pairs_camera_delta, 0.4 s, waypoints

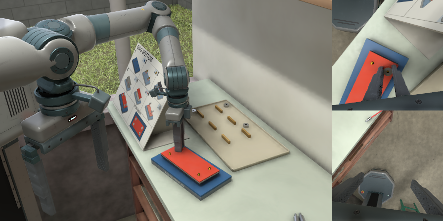R -166 138 693, 5 87 50, -56 44 -70, 128. L 47 123 1287, 5 87 49, 29 -48 82, 23. Camera 809, -5 -86 -50

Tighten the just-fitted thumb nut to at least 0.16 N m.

R: position x=+0 y=+0 z=+0 | L: position x=+0 y=+0 z=+1 rotation rx=+1.0 ry=+9.2 rz=+5.5 grip=-23
